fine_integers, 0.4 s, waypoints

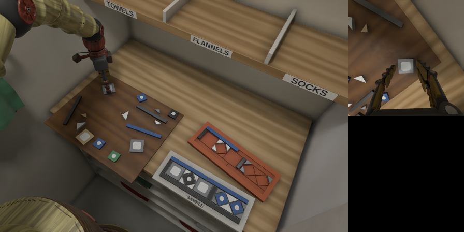R 653 302 49, 0 0 -100, 65 76 0, 65. Base. Camera 193 -290 845, 49 27 -83, 52 -85 3
65337,30206,4901,-10797,-29457,-19,6528,0,0,0

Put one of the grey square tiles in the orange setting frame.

65313,30041,4813,-10808,-29454,-41,6528,-3,-1,-1
